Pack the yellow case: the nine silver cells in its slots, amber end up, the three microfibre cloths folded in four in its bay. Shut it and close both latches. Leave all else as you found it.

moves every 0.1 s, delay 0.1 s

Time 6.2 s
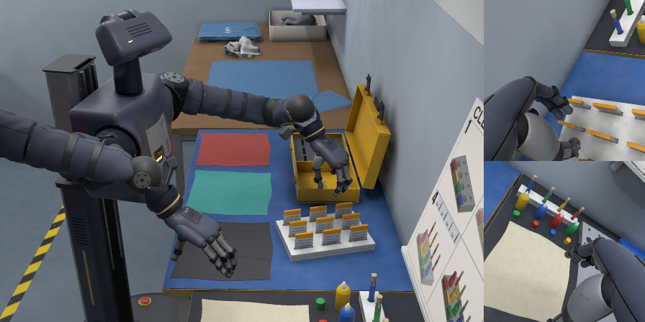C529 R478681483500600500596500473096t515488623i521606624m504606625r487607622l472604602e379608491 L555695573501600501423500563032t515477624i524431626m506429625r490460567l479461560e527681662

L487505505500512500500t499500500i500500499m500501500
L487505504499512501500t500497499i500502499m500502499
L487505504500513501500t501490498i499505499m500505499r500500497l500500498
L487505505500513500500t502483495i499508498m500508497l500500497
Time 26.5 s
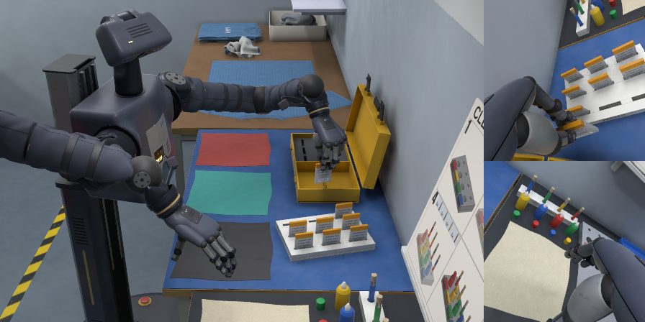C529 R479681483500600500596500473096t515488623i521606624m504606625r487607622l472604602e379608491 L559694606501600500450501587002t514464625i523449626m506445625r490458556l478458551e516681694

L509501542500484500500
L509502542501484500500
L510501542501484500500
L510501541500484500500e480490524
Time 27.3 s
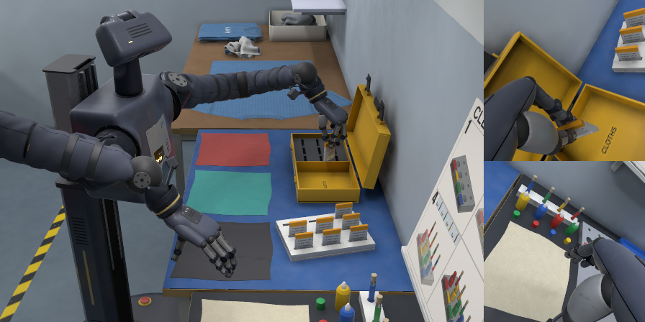C529 R478681483500600500596500473096t515488623i521606624m504606625r487607622l472604602e379608491 L570695644501600499413501550002t514464625i523449626m506445625r490457555l478458551e500675714

L510501542501484500500
L510500542501484500500
L510501541500484500500
L510501541500484500500
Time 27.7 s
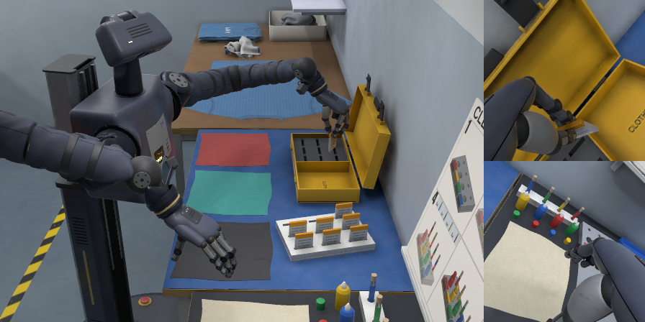C529 R478681483500600500596500473096t515488623i521606624m504606625r487607622l472604602e379608491 L574696660500600500405500531002t514464625i523449626m506445625r490457555l478458551e494671720

L510502542500484500500
L509505541500484500500
L508510538500486500500
L506519526501490500500
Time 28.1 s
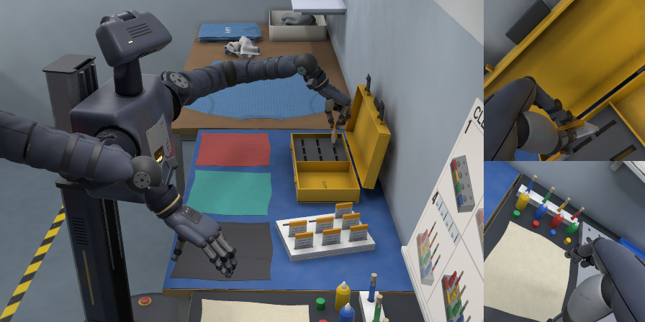C529 R478681483500600500596500473096t515488623i521606624m504606625r487607622l472604602e379608491 L579697677500600500400500507002t514464625i523449626m506445625r490457555l478458551e489669723

L503527512501495500500
L501526503t505483494i499505498
L500520501
L500510500
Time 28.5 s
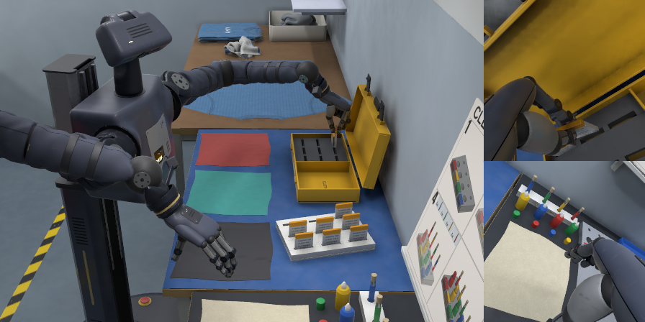C529 R479681483500600500596500473096t515488623i521606624m504606625r487607622l472604602e379608491 L581708683500600500400500501002t514464625i523449626m506445625r490457555l478458551e487670724

hold
L500500499
hold
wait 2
L500500500500498500500
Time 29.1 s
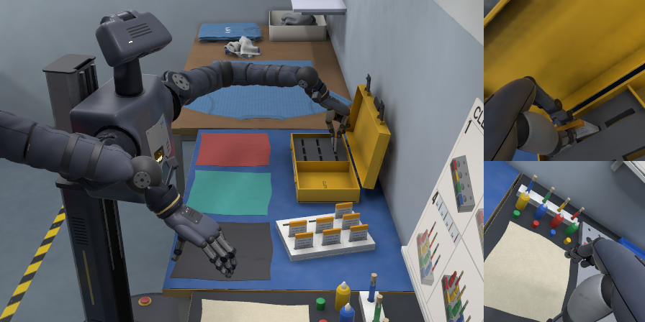C529 R478681483500600500596500473096t515488623i521606624m504606625r487607622l472604602e379608491 L581709683500600500400500501002t514464625i523449626m506445625r490457555l478458551e487670724

L500500500500495500500
L500501499501493501500
L500501499501492502500
L501502499501493501500
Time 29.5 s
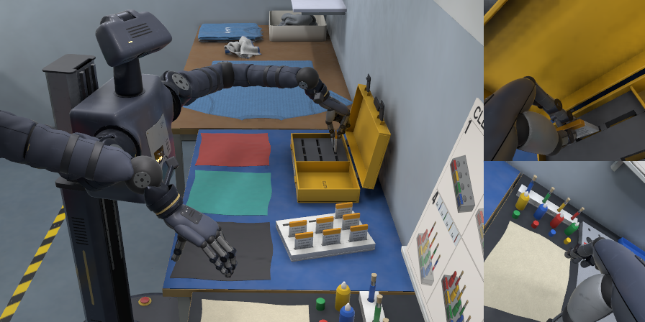C529 R478681483500600500596500473096t515488623i521606624m504606625r487607622l472604602e379608491 L581710682499600501400499492002t514464625i523449626m506445625r490457555l478458551e489672723

L501503500501495501500t506483494
L500504500501497501500
L500505500
L500506500
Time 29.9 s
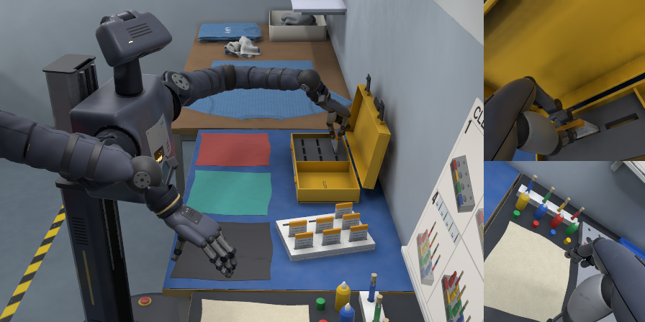C529 R478681483500600500596500473096t515488623i521606624m504606625r487607622l472604602e379608491 L581712682498600502401498487002t515464625i524449626m506445625r490457555l478458551e490673722

L500506500
L500506500
L500506500
L500505500
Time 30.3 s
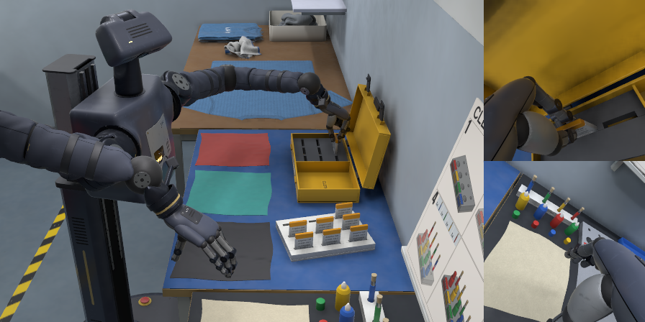C529 R478681483500600500596500473096t515488623i521606624m504606625r487607622l472604602e379608491 L581714682498600502401498487002t515464625i524449626m506445625r490457555l478458551e490673722

L499505500
L499505500
L500505500
L500505500
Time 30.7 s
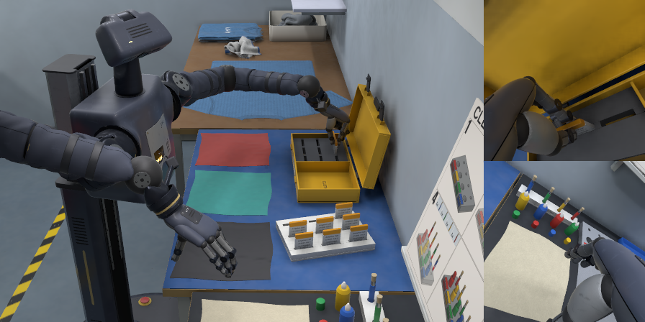C529 R478681483500600500596500473096t515488623i521606624m504606625r487607622l472604602e379608491 L581717682498600502401498487002t515464625i524449626m506445625r490457555l478458551e490674722

L500506500
L500504500
hold
L500501500
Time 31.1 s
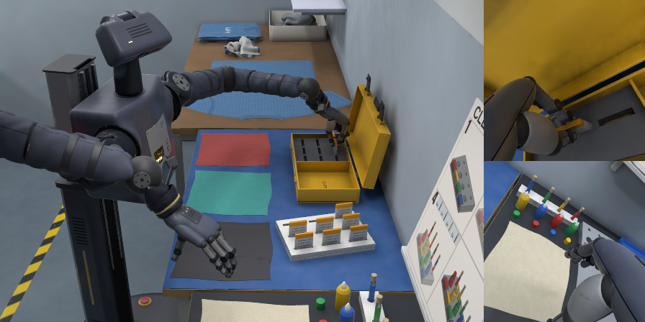C529 R478681483500600500596500473096t515488623i521606624m504606625r487607622l472604602e379608491 L581718682498600502401498487002t515464625i524449626m506445625r490457555l478458551e489674722

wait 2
Lt503491498i500502500m500503499
Lt500500501i500499500m500501500
Lt500502500i500498501m500498500
Lt500502499i500495501m500497500
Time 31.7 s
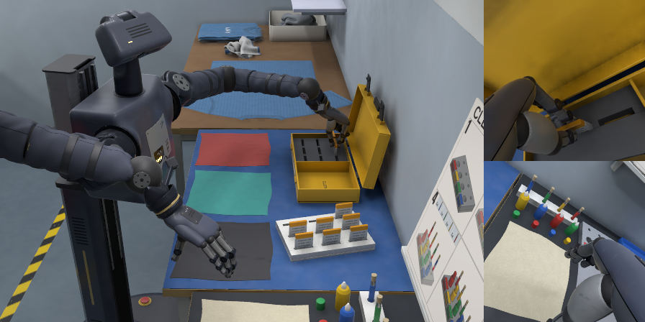C529 R478681483500600500596500473096t515488623i521606624m504606625r487607622l472604602e379608491 L581718682498600502401498487005t514467626i523449626m506445625r490457555l478458551e489674722

Lt501502499m500495500
Lt501506499i499488500m500492500r500501502l500501501
Lt501511499i501482500m500489500r500502506l501503503
Lt500507499i500485499m500492500r500501505l501502505
